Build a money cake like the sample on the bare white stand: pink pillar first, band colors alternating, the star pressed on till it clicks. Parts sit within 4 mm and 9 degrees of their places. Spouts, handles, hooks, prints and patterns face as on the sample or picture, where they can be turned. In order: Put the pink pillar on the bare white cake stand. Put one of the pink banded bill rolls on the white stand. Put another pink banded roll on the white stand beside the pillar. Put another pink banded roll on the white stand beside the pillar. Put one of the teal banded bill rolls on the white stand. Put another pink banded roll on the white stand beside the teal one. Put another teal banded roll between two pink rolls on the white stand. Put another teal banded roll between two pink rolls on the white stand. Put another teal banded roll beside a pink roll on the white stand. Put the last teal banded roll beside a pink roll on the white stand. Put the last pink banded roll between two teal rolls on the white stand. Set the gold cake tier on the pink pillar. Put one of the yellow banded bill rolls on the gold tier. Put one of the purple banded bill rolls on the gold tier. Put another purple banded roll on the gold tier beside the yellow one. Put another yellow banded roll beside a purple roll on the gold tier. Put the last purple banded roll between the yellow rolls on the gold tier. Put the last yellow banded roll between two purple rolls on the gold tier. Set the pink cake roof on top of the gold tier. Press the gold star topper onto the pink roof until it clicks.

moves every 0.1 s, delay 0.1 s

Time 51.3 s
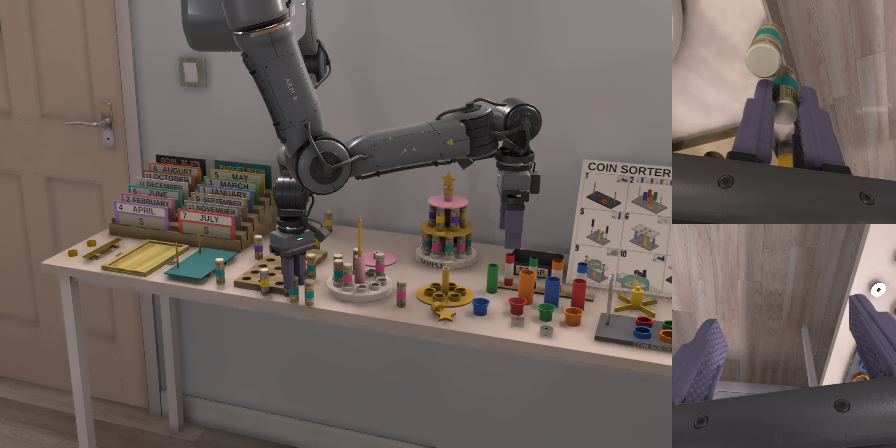C519 R583635630500600500509500600094e496591606 L479689711500600500423500436019e486574780

L503481503500486501500
L505484506500483501500
L509485508500483500500
L510487510500483500500
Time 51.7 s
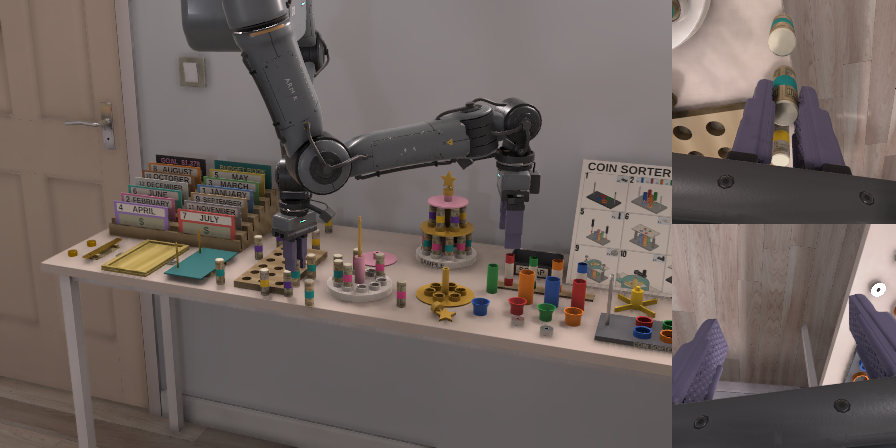C519 R583635630500600500509500600094e496591606 L481680714499600500439500421019e483569786

L511489510499482500500
L511490511499482500500
L512490512500483500500
L512491512500483500500
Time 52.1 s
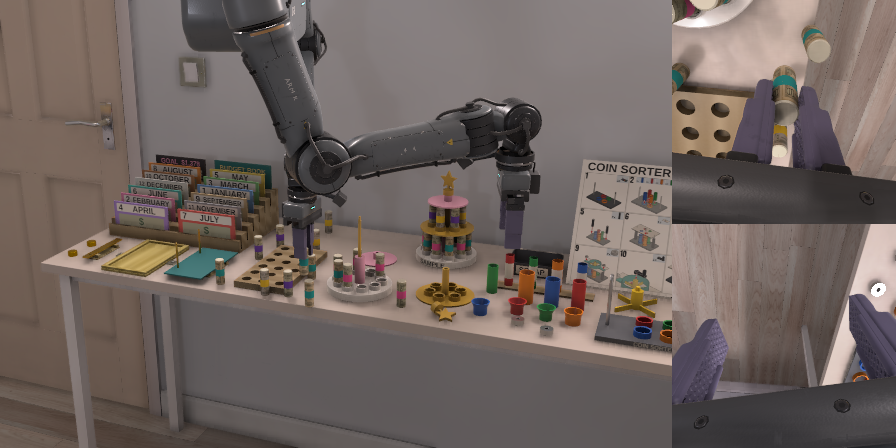C519 R583635630500600500509500600094e496591606 L485675719500600499462499407019e482563790

L513492512499482500500
L513492512499482500500
L513493513500483500500
L513494513500483500500
